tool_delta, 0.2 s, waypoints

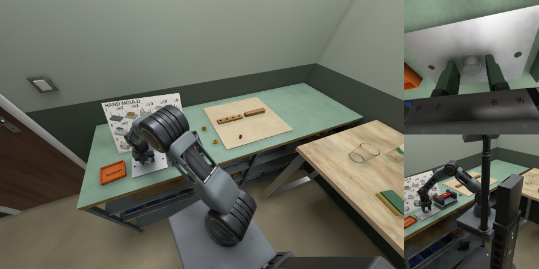R -301 658 403, 0 100 -1, 94 0 33, 46. Base. Head -28 48. Camera 696, 0 74 67, 100 0 0

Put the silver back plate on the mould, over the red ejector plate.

R500500510500500500500
